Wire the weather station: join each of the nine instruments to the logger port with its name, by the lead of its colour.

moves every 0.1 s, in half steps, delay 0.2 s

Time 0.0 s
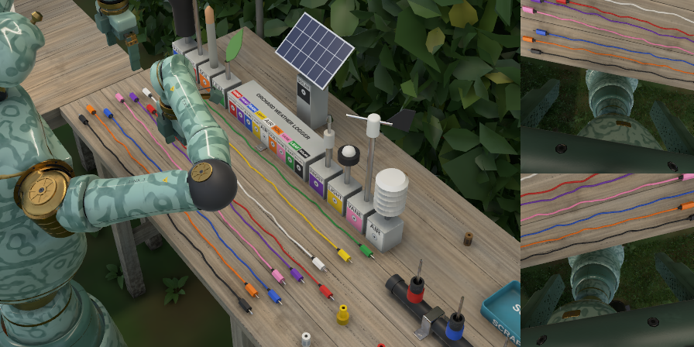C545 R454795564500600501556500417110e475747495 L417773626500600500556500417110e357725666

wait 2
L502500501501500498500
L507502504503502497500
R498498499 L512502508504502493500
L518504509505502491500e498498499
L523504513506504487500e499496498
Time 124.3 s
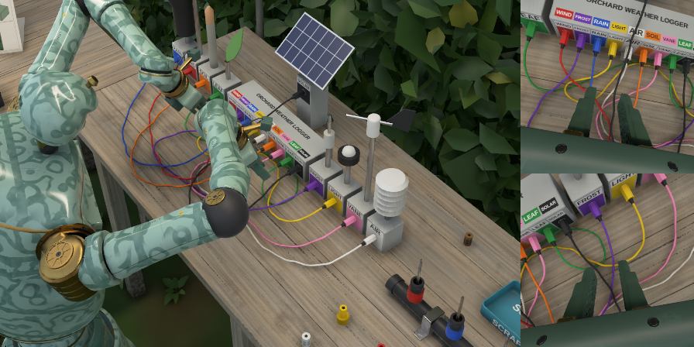C545 R496824580544588516534500406028e479771499 L462818628545584531557500418027e391757665

hold
hold
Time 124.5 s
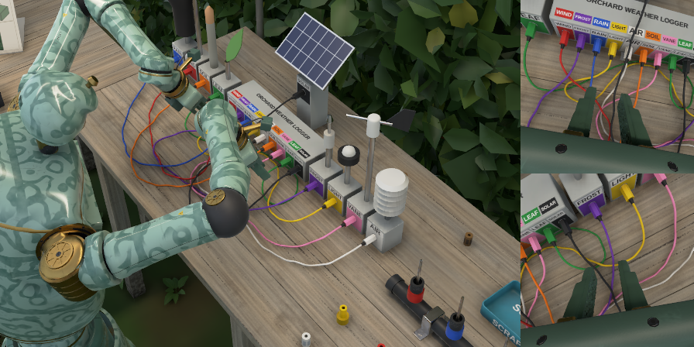C545 R496824580544588516534500406028e479771499 L462818628545584531557500418027e391757665

done
